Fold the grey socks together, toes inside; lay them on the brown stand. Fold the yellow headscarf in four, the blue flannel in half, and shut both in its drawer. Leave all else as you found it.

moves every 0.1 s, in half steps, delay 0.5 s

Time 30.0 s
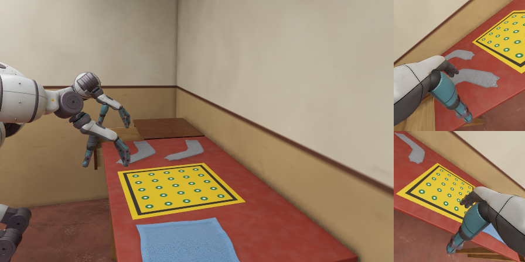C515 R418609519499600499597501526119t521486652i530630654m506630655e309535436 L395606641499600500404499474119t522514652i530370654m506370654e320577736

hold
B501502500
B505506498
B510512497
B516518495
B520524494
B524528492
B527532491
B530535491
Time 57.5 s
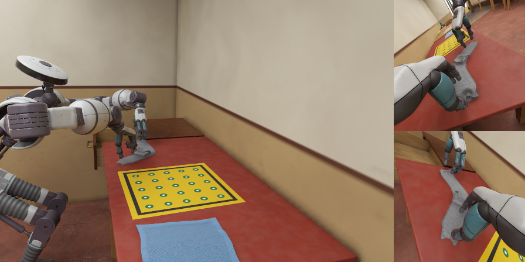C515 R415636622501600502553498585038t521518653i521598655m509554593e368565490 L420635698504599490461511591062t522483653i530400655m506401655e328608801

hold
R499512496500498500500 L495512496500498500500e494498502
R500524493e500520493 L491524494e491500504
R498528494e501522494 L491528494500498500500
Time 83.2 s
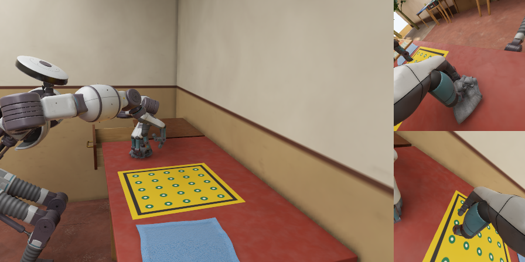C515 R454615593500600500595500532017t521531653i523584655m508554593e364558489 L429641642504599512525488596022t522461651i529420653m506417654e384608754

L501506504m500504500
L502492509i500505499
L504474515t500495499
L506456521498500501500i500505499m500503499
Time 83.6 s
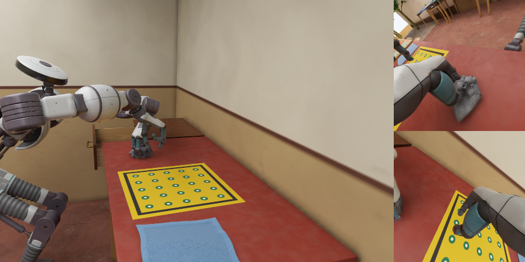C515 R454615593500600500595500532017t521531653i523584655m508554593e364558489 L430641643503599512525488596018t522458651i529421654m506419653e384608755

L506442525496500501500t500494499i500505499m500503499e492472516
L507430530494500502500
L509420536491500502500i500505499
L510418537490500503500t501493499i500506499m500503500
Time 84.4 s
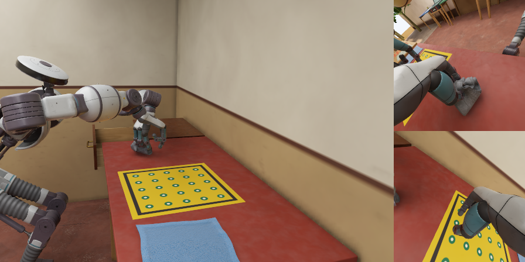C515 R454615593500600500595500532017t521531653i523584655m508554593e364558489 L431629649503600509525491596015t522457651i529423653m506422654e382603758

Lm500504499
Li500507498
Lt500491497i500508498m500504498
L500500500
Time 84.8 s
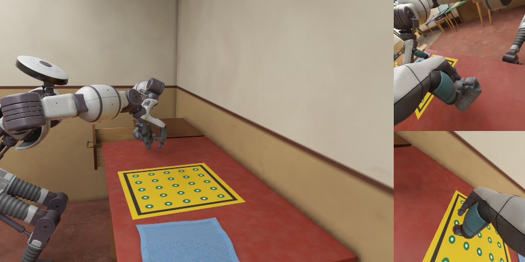C515 R454616593500600500595500532017t521531653i523584655m508554593e364558489 L433612656501600502525498597014t522457652i529423654m506423654e380597762

hold
hold
hold
hold
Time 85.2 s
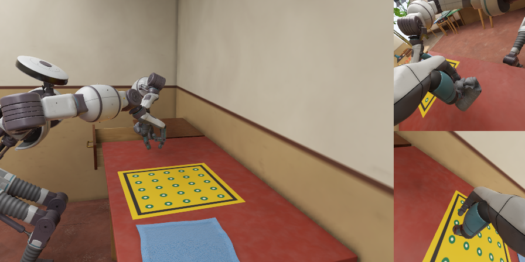C515 R454616593500600500595500532017t521531653i523584655m508554593e364558489 L433607659500600500525500597013t522457652i530423654m506424654e379596763

hold
hold
hold
hold
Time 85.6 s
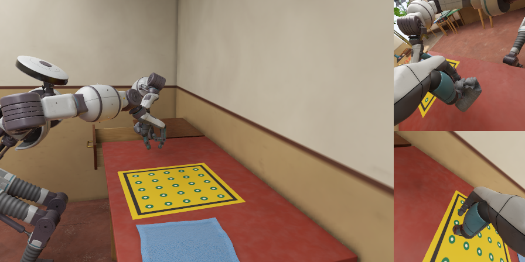C515 R454615593500600500595500532017t521531653i523584655m508554593e364558489 L433607659500600500525500597012t522457652i530424654m506424654e379596763

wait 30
L503502538500488500500
L505502576500474500500e452502559
L505504606498466501500e430502580
L504504612498464501500e424502579
L505506611500462500500e424502572
L507504607500462500500e424500565
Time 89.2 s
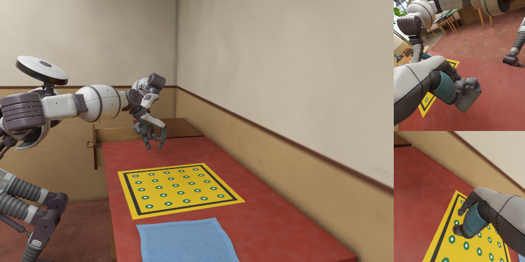C515 R454616593500600500595500532017t521531653i523584655m508554593e364558489 L433607659500600500525500597012t522457652i530424654m506424654e379596763

L505504604500462500500e424500559
R500500500 L505504606500462500500e422500556
L505506606502462499500e426498551
L506504605502462499500e426496545
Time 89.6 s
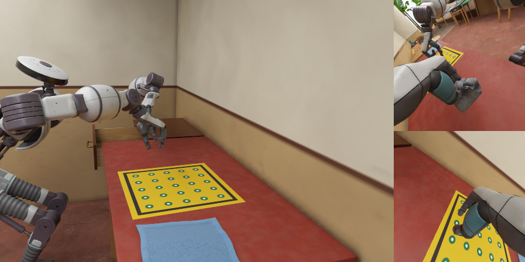C515 R454615593500600500595500532017t521531653i523584655m508554593e364558489 L435608680500600500501500600012t521457652i530424654m506424654e367596776

L505504604500462500500e432498539
L505502604500462500500e434496535
L505506604500462500500e434498532
L505504604502462499500e440496527
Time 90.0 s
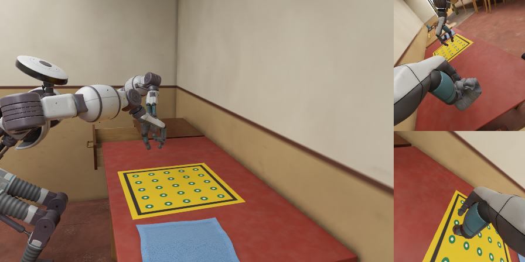C515 R454615593500600500595500532017t521531653i523584655m508554593e364558489 L436609702500600499474501596012t521457652i530424654m506424654e351597789

L506502605502462499500e441494524
L505504606500462500500e446496521
L506504608500462500500e444494519
L506508608502462499500
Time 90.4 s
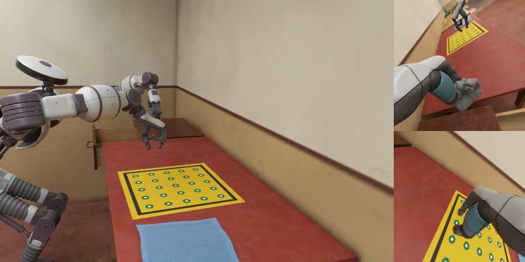C515 R454616593500600500595500532017t521531653i523584655m508554593e364558489 L437610724500600499448500586012t520457652i530425654m506424654e337596798

L507512607502464499500
L508522601503466500500
L511544572501474502500
L515562536502484499500
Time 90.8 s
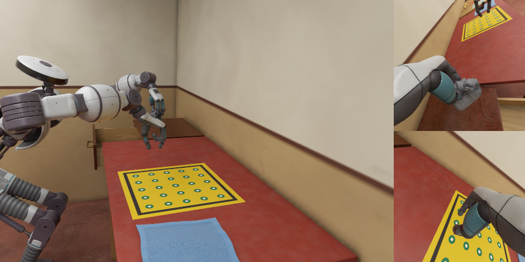C515 R454615593500600500595500532017t521531653i523584655m508554593e364558489 L438611746500600499427501569012t520457652i530425654m506424654e324595803

L520572507502494499500e496516501
L522570493503498500500e510512497
L528562484504500505500e527512492
L534554482503500508500e539512488
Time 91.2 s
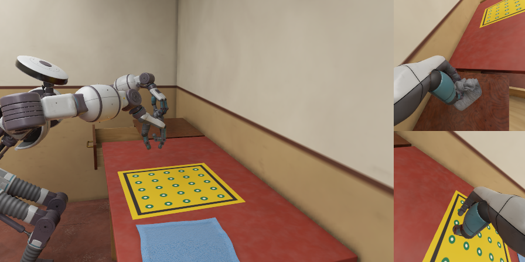C515 R454615593500600500595500532017t521531653i523584655m508554593e364558489 L440614767500600500412500548012t520457652i530425654m506424654e315596806

L538546481504500509500
L538542481504500509500
L534534482504500505500
L525528486
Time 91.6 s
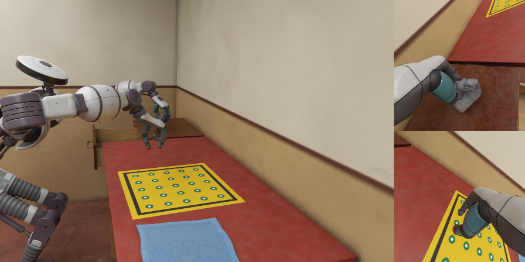C515 R454616593500600500595500532017t521531653i523584655m508554593e364558489 L444629769499600501410499544012t520457652i530425654m506424654e314599806

L516516491t502497499i500501499m500499500
L509508496t502508501i500492501m500491501
L506504498t502515501i500486501m500487501
L506506498500500500500t501516501i500486500m500488500
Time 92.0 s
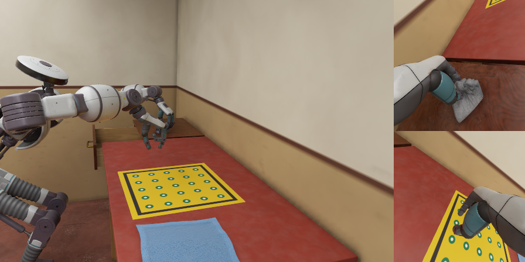C515 R454616593500600499595500532017t521531653i523584655m508554593e364558489 L451638765492600503411492544012t520457652i530425654m506424654e324601803

L506504498t501514501
L503502498t501511501i500497500m500498500
L502502499t501508500
L503502498i500501500
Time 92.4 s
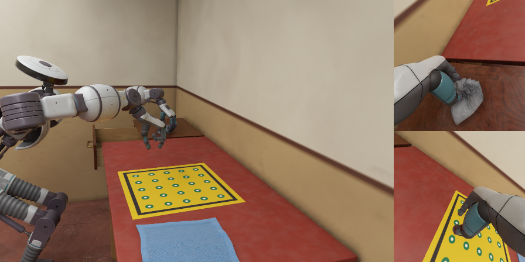C515 R454615593500600500595500532017t521531653i523584655m508554593e364558489 L454640764492600504411492544022t520462653i530420654m505419655e328602801

L504502499
L504502499t500501500
L504502499t500493500i500503500m500502500
L503500498t500498500i500500501m501500500
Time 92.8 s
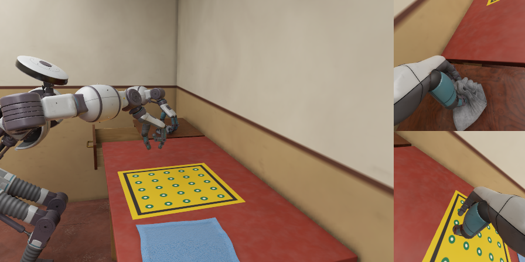C515 R454616593500600500595500532017t521531653i523584655m508554593e364558489 L455640763492600504411491544047t521476653i530409654m505409655e329602801

L503500498i500499500m500501500
Lt500495499i500503499m500503499
L500502500t501490499i500506499m500504499
hold
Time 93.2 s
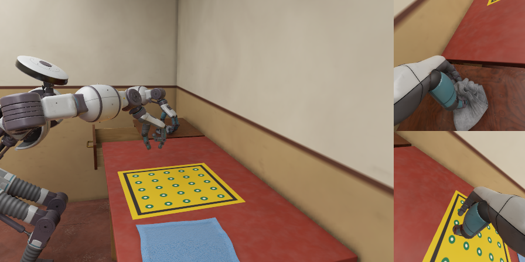C515 R454615593500600500595500532017t521531653i523584655m508554593e364558489 L456640763492600504411491544049t521479653i530410654m505410655e330603800

Lt500495500m500502500
Lm500502500
L502488499t500500501
L502466499
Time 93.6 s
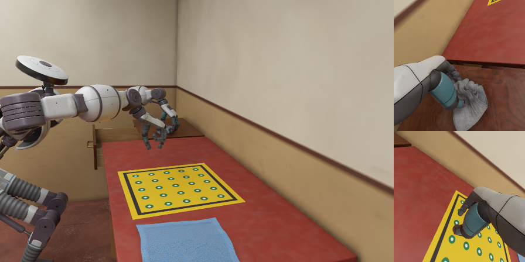C515 R454615593500600500595500532017t521531653i523584655m508554593e364558489 L457640762492600504411491544043t521476653i530412654m506412654e331603800

L503446498m500501500
L501438494e510472497
L493440480499500498500m500501501
L482442463499500496500t500501500i500496501m500496501
L470448443498500494500t500504500i500494501m500493500
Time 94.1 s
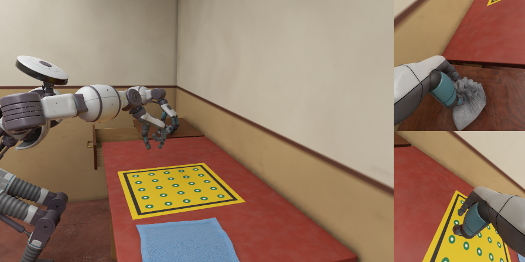C515 R454615593500600500595500532017t521531653i523584655m508554593e364558489 L457639762492600504411491544034t522470653i530416654m506416654e331602800

L463454430497500492500m500494500
L462464429494500492500i500497500
L467472440495500494500
L477482460496500495500
